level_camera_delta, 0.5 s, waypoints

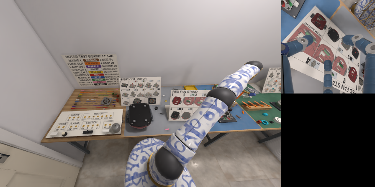R 595 511 448, -1 100 -3, -98 -2 -22, 64, tips 0 -40 147, 35 20 146, -35 19 147. Base. Head -15 45. Camera 1612, 0 71 71, 100 0 0

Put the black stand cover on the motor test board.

R500500500500500500499t500500500i500500500m500500500 B481576500 E501500
